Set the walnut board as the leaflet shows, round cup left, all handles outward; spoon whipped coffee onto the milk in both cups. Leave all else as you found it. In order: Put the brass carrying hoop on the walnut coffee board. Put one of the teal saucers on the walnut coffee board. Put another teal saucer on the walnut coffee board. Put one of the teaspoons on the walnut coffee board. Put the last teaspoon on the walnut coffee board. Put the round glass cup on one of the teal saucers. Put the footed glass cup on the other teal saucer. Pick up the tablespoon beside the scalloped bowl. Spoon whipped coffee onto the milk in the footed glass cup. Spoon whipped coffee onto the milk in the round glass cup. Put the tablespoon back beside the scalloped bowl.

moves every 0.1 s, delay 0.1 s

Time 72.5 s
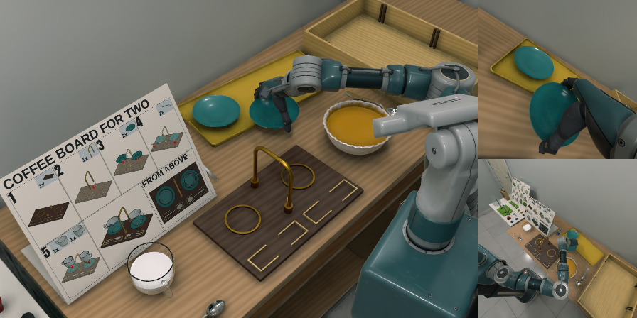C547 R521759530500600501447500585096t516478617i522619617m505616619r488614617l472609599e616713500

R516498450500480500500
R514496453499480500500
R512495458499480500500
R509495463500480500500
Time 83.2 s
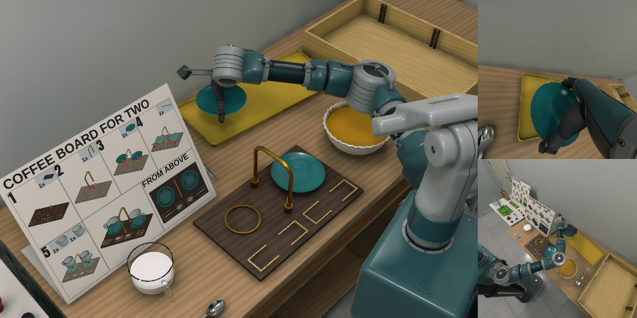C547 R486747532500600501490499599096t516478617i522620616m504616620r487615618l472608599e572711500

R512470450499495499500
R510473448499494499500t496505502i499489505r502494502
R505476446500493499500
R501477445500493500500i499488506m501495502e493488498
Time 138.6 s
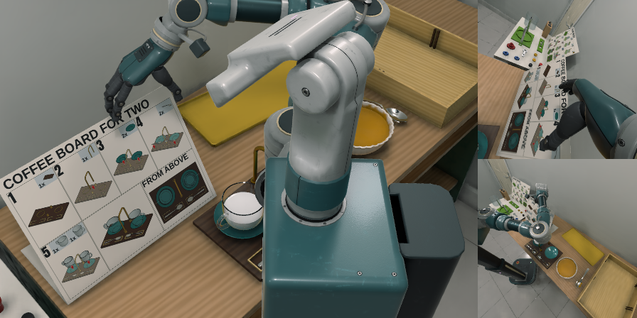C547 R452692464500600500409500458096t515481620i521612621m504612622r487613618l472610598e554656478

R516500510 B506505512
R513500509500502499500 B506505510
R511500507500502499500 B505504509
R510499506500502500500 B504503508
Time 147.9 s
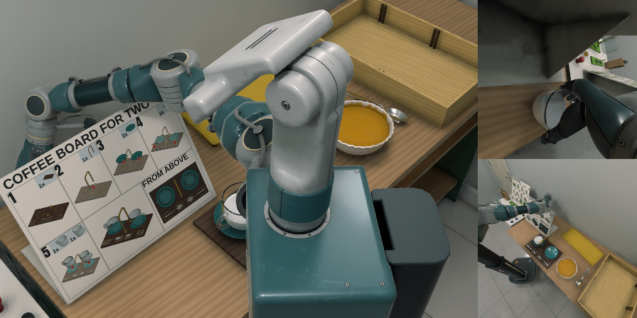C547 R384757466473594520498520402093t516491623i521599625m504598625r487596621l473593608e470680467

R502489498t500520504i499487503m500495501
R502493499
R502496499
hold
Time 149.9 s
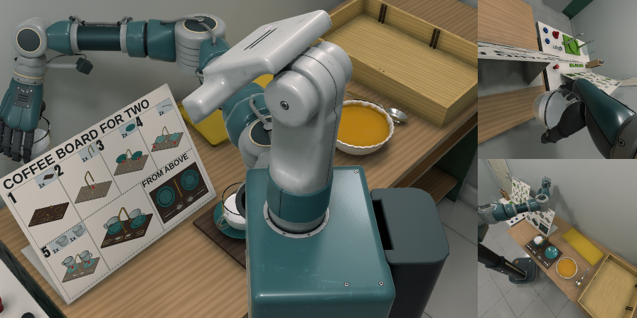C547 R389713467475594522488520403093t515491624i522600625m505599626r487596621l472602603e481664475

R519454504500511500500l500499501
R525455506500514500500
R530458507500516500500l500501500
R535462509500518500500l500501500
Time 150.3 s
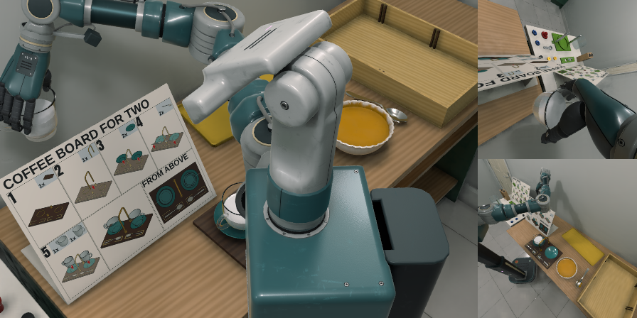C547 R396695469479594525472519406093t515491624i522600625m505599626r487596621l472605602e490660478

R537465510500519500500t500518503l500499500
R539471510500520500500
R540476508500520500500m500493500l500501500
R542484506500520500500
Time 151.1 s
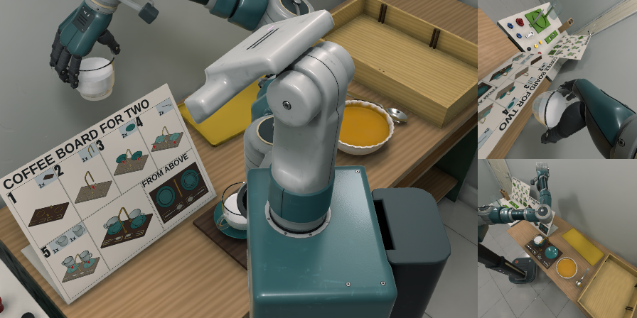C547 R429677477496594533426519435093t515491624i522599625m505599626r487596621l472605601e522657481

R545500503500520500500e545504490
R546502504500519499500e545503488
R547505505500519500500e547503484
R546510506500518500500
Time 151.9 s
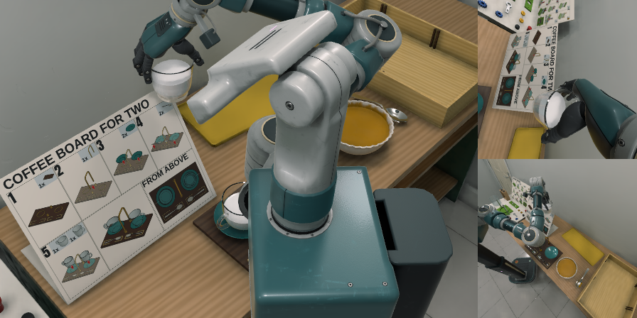C547 R467684482513594530403519482093t515491624i522599625m505599626r487596621l472605602e559661467

R533519507500512499500
R526514505500510499500
R518509503500507500500
R508504500
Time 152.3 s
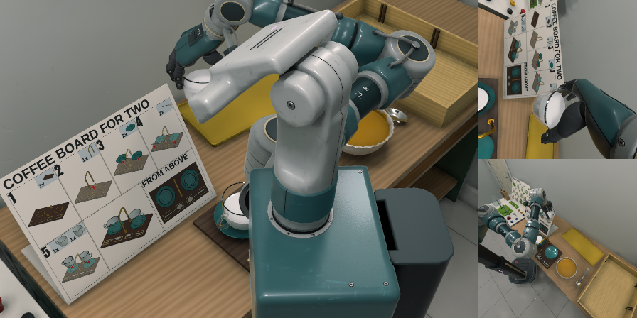C547 R481692485518594528402519499093t515491624i522599625m505599626r487596621l472605602e572664457

R502500499t501517503i498487502
hold
hold
hold
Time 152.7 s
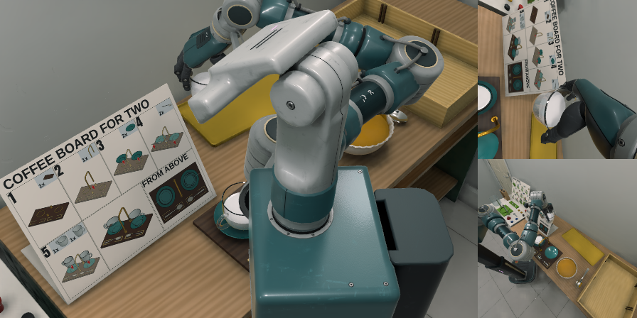C547 R483694486518595527402519501093t516491624i521599625m504599626r487596621l472605602e574665455

hold
hold
hold
hold
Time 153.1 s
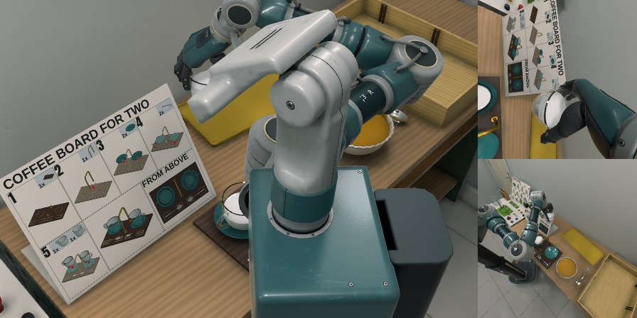C547 R483694486518595527402519501093t516491624i521599625m504598626r487596621l472605602e574665455

R497499499t498517503
hold
hold
R499499498
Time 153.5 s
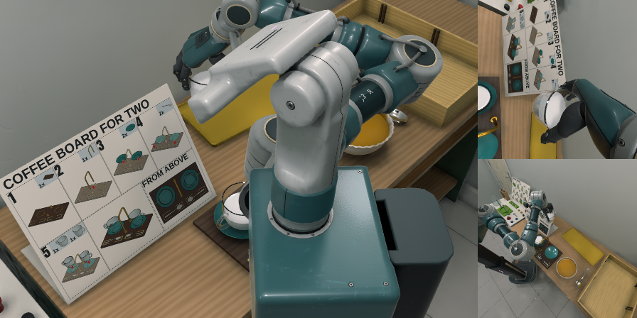C547 R483694486518595527402519501094t515490624i521599625m504599626r487596621l472605602e574665455

hold
hold
R498498498
R497498497
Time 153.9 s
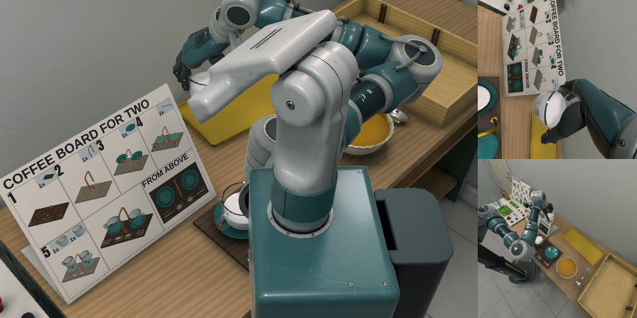C547 R483694486518595527402519501094t515490624i521599625m504599626r487596621l472605602e574665455

B499499499
R497499497
R496499496 B498498498
R495499495 B498498497
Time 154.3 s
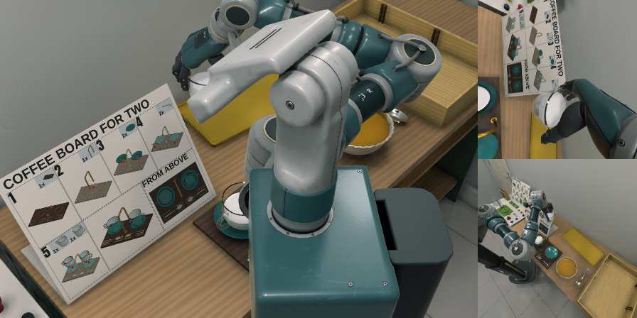C547 R483694486518595527402519501094t515490624i521599625m504599626r487596621l472605602e574665456

R494498495501499500500 B497497497
R494498495 B497497497
R493498493 B497496497
R492499493500499500500 B497496496
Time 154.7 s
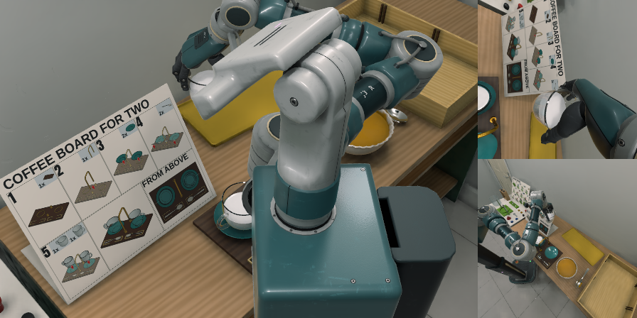C547 R483694486518594528402519501094t515490624i521599625m504599626r487596621l472605602e574664458

R491499492 B496496495
R490499492500499500500 B496496495
R491498491500499500500 B495495494
R490498491e490501508 B495494494
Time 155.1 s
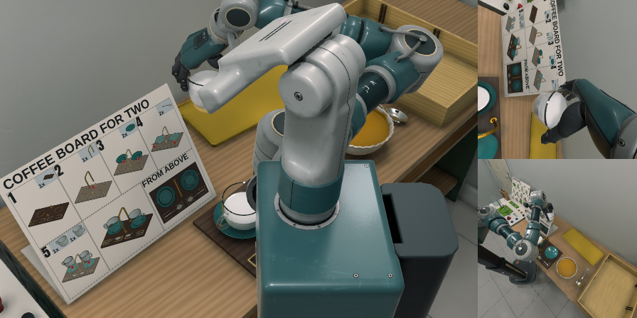C547 R482694485519594527402519502094t515490624i521599625m504599626r487596621l472605602e575663461

R488499491500499500500 B494494494
R488499490500498500500 B494494494
R487499489500498500500 B494494493
R487498488500498500500 B494493492
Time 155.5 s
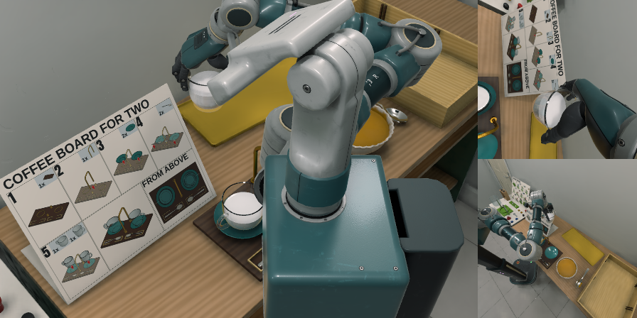C547 R482694486519594527402519502094t515490624i521599625m504599626r487596621l472605602e576663466

R485498488 B494493492
R485498488500498500500 B493492492
R485499488 B492492491
R485499487500498500500 B492492491
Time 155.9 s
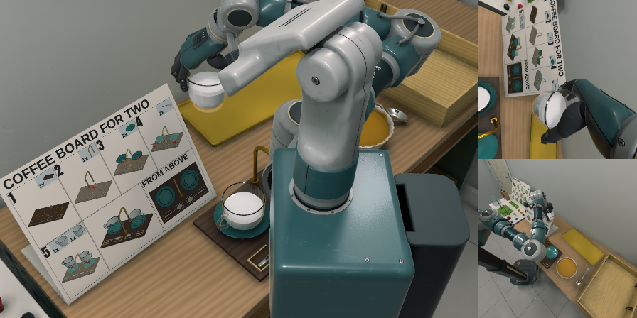C547 R482694485519594527402519501094t515490624i521599625m504599626r487596621l472605602e576661472

R485499486500498501500e485501510 B492492490
R483498485500498501500 B492491490
R482498485500498500500 B491491490
R482499486500498500500 B491491490
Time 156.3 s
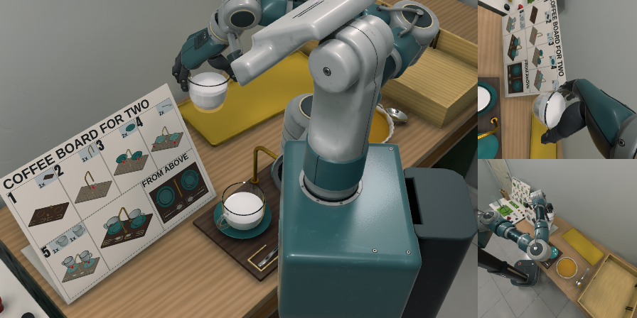C547 R482694485519594527402519502094t515490624i521599625m504599626r487596621l472605602e577661478

R482499485500498500500 B491490490
R481498484500497500500 B491490489
R480499484500497500500 B490490489
R480499484500498500500 B490490488
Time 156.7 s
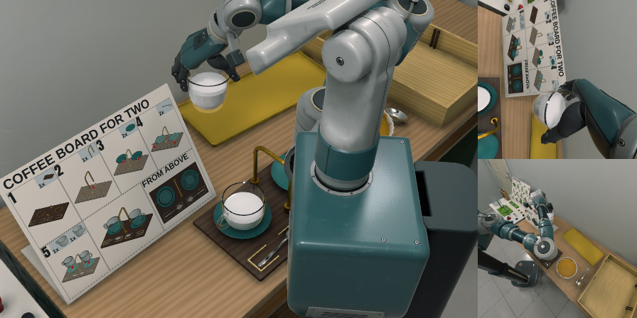C547 R482694486519594527402519501094t515490624i521599625m504599626r487596621l472605602e576659487

R480498482500498501500 B490489488
R480498482500497501500 B490488487
R479499482500497500500 B489488487
R479499482500497500500 B489488487
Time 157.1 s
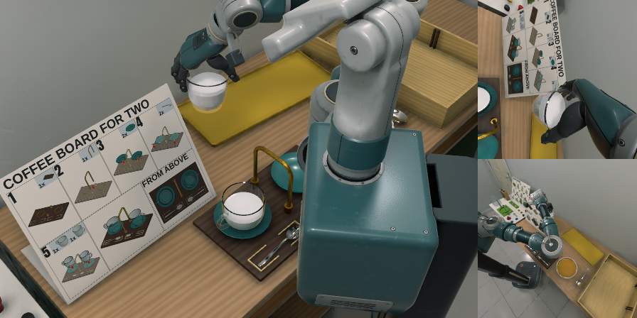C547 R482694485519594527402519501094t515490624i521599625m504599626r487596621l472605602e574658495

R479498482500497500500 B489489488
R478498481 B489489487
R477498481500497501500 B488488487
R478498480500497501500 B488487486
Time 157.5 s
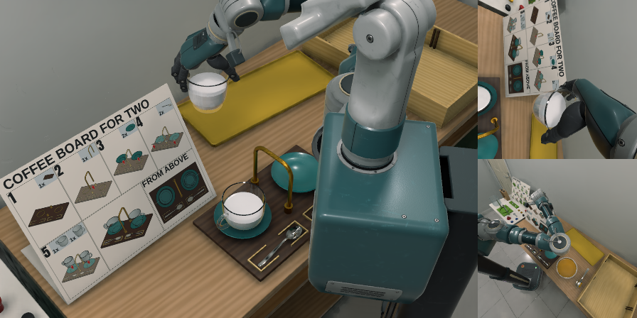C547 R482694486519594527402519501094t515490624i521599625m504599626r487596621l472605602e571657503

R479498481500497500500 B488487486
R478499481500497500500 B488488486
R476499480500497500500 B488488486
R476498479500497500500 B488487486
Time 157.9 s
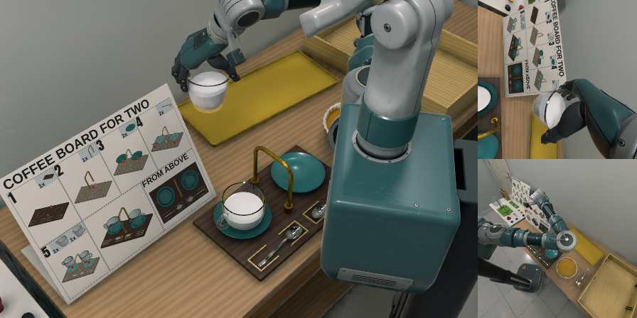C547 R482694486519594527402519501094t515490624i521599625m504599626r487596621l472605602e569658510

R476498479500497501500 B488487485
R477498480500497501500 B487487485
R478498479500497500500 B487487485
R477498479500497500500 B487486486
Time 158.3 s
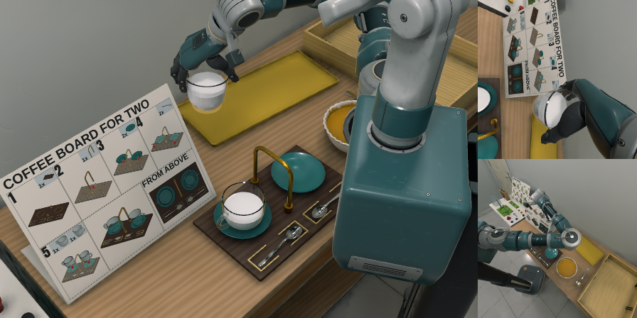C547 R482694486519594527402519501094t515490624i521599625m504599626r487596621l472605602e565659516

R475499479500497501500 B487486485
R475499479500497501500 B487486485
R476498479500497500500 B487487485
R476498479500497500500e468495496 B487487485
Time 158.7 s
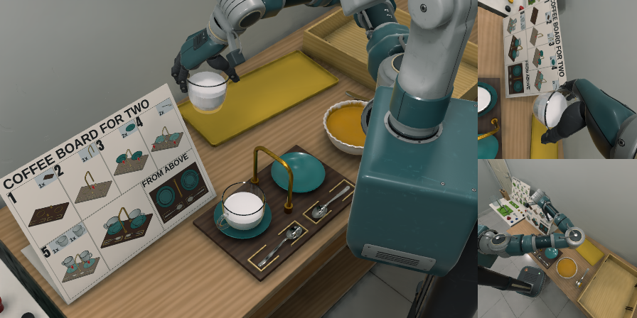C547 R482694486519594527402519501094t515490624i521599625m504599626r487596621l472605602e563660520

R475498478501497500500 B487487485
R476498478501497501500 B487486485
R476498479500497501500 B487486485
R476498479500497501500 B487486485
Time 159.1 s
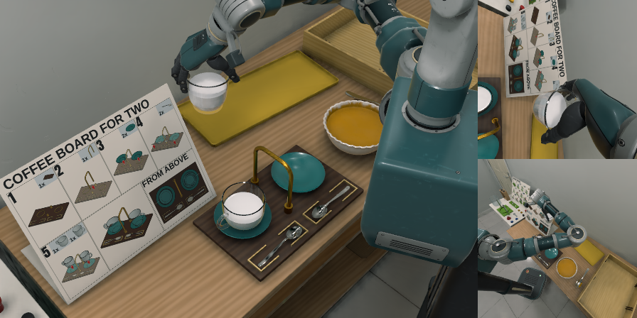C547 R482694485519594528402519501094t515490624i521599625m504599626r487596621l472605602e561659522

R476498479500496500500 B487487485
R475498478500496500500 B487487485
R475498478500497501500 B488487485
R476498478500497501500 B488486485
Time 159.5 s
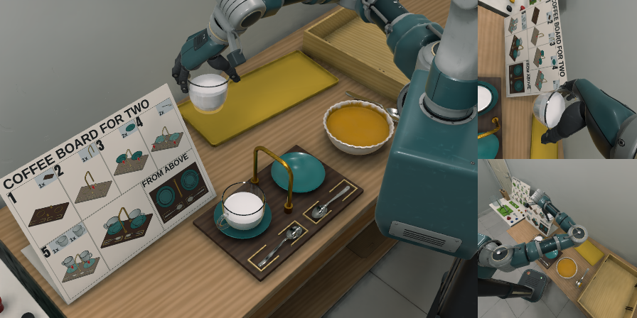C547 R482694486519594528402520500094t515490624i521599625m504599626r487596621l472605602e561659523

R476499480500497500500 B487486485
R476499480500497500500 B487486485
R477498479500497501500 B487487486
R477497479500497501500 B488487486
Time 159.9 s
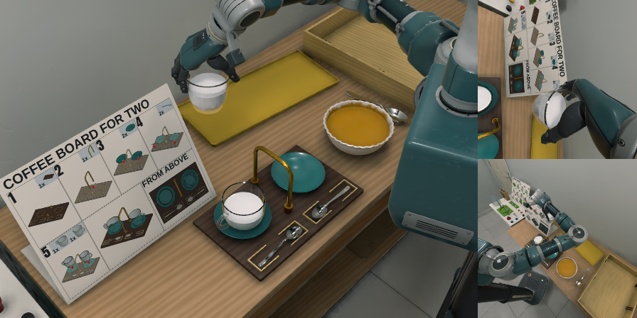C547 R482694486519594528402520501094t515490624i521599625m504599626r487596621l472605602e561659523

R476498480500497501500 B488488486
R477498480500497501500 B488487486
R477499480500497500500 B488487486
R478498480500497500500 B488487486
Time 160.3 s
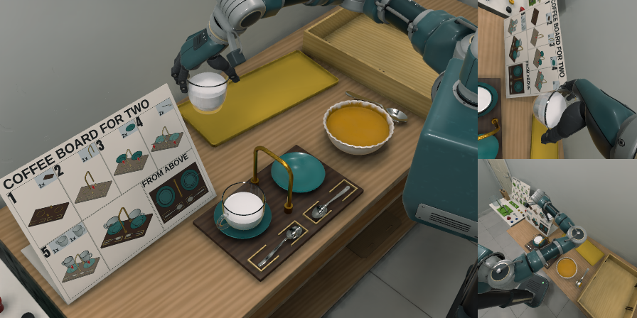C547 R482694486518594527402519500094t515490623i521599625m504599626r487596621l472605602e562659521

R478498481500497501500 B488488486
R478498480500497501500 B488488487
R479498480 B489488487
R479498481500498500500 B489488487
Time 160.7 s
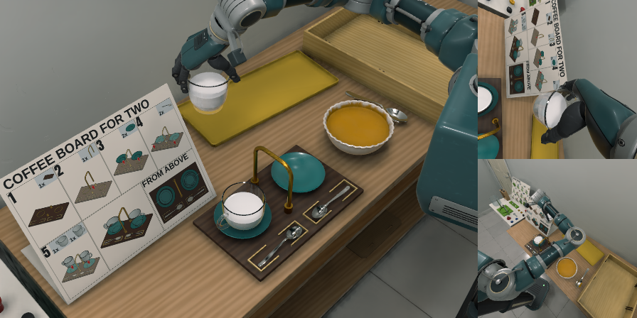C547 R482694486518594527402519500094t515490623i521599625m504599626r487596621l472605602e564659519

R479499482500497500500 B489489487
R480499482500497501500 B489489488
R480498482501497501500 B490489488
R480498483 B490489488
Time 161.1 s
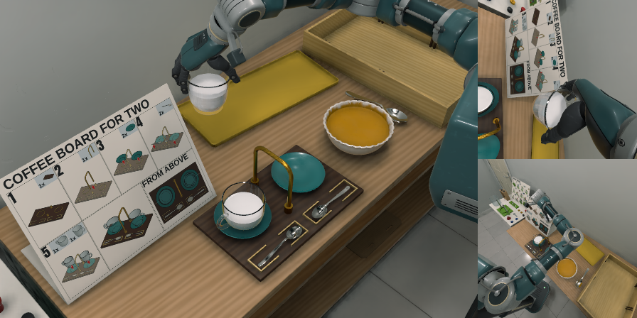C547 R482694485519594527402519500094t515490623i521599625m504599626r487596621l472605602e566659516

R481498483500498500500 B490489488
R482498483500498500500 B490490488
R483498484500497501500 B490490489
R482498484 B491490489
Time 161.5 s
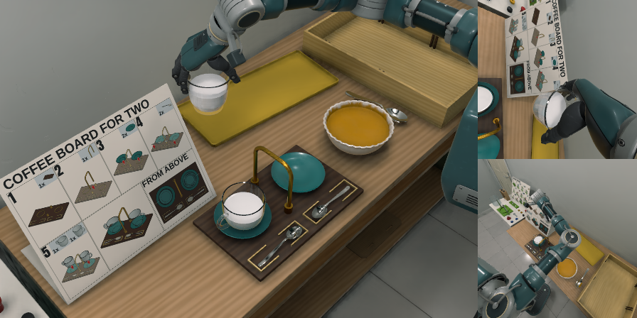C547 R482694485519594527402520500094t515490623i521599625m504599626r487596621l472605602e568659513

R483498484500498501500 B491490490
R483498485500498500500 B491491490
R484499486500498500500 B491491490
R485498486501498501500 B492492490
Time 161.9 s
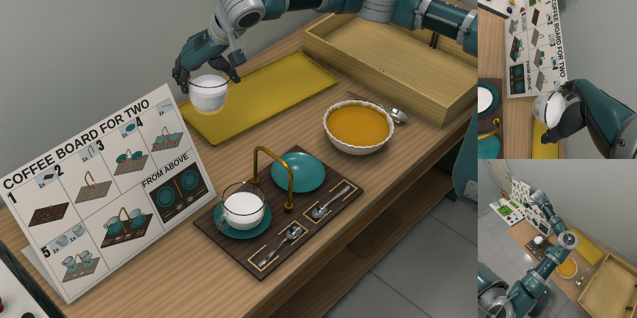C547 R482694485519594527402519500094t515490623i521599625m504599626r487596621l472605602e570658509

R486498487501498501500 B493492491
R486498488500498500500 B493492492
R486499487500498500500 B493492492
R487498488 B493493492
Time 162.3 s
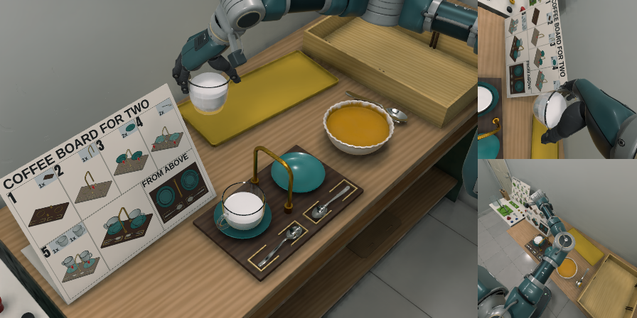C547 R482694485519594527402519500094t515490624i521599625m504599626r487596621l472605602e572658505

R489498488500498501500 B493493492
R489498489 B494494493
R490499490e491491486 B494494493
R490499490501499500500e491488485 B495494494
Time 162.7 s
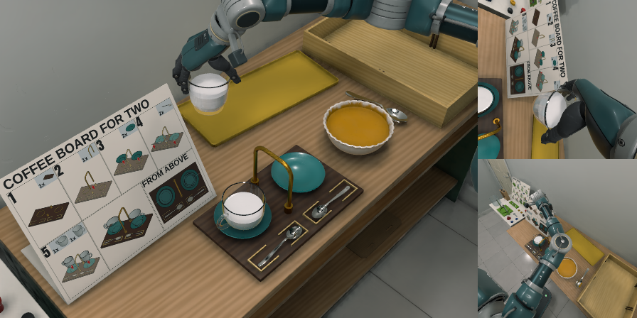C547 R483694485518594527402519500094t515490624i521599625m504599626r487596621l472605602e574657502

R491498491e491493485 B495494494
R492497491500498501500e491498487 B496495495
R492499492e493500488 B496496495
R493499493e493500488 B496496495
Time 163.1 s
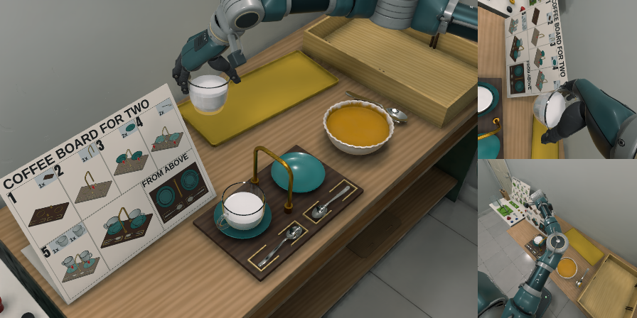C547 R483694485519594528402519500094t515490624i521599625m504599626r487596621l472605602e576654498

R494499493e493499488 B496496496
R495497494500499500500 B496496496
R496498494 B497497497
R497499495 B498498497
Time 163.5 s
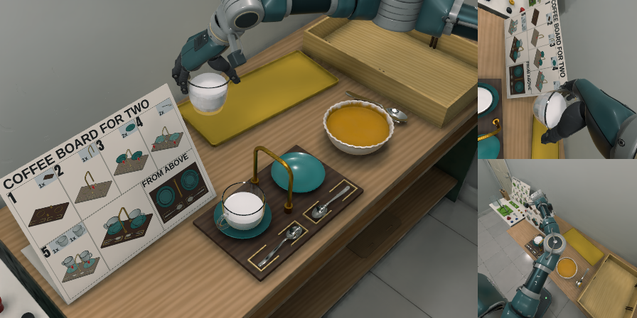C547 R482694485518594527402519500094t515490624i521599625m504599626r487596621l472605602e577654495

R497498496 B498498498
R497499496 B498498498
hold
R501498498 B499499499
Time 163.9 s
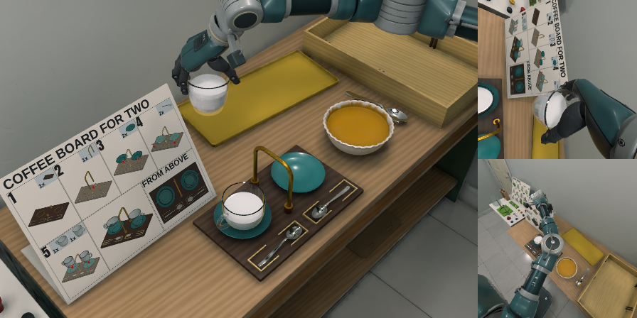C547 R482694485519594527402519501094t515490624i521599625m504599626r487596621l472605602e577654493

R500498499501499500500
hold
hold
hold
